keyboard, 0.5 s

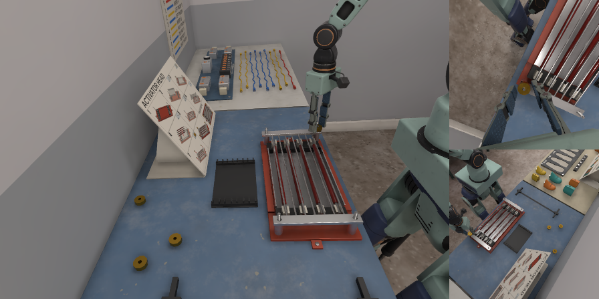R 273 479 798, 1 100 -2, -78 0 -63, 40. Base. Camera 564, -5 57 82, 100 8 0

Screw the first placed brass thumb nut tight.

> q1 x20
